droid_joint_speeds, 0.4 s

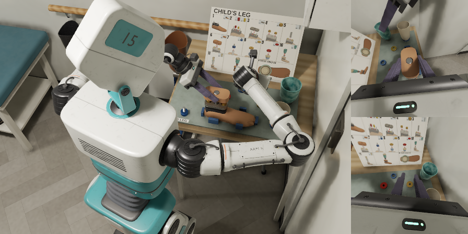R joints 84 58 -81 117 -130 73 63, 584 -249 205, 70 0 -71, 0 -100 1, 32. L joints 73 24 -77 101 -101 52 -4, 470 -117 165, 16 -71 -68, -98 -22 0, 56. Torso joints 375. Base. Camera -400 -527 1285, 49 35 -80, 51 -86 -7

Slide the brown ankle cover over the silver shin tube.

[0.00, 0.00, 0.00, 0.00, 0.00, 0.00, 0.00, 0.75, -0.04, 0.00, -0.02, -0.01, -0.03, -0.03, -0.02, 0.61, 0.000, 0.000, 0.000, 0.000]
